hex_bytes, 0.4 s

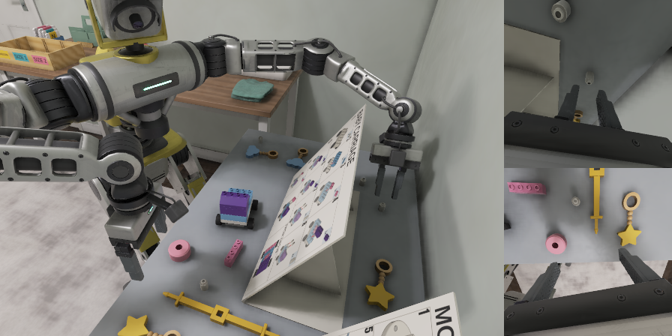R -191 463 356, 0 100 0, -16 0 -99, 98. L 346 519 576, -13 90 -43, 95 -1 -31, 30. Base. Camera 574, 0 61 80, 100 0 0

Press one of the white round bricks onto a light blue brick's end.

8008008008008008001CF81880E8588017E97B4BA2800800800
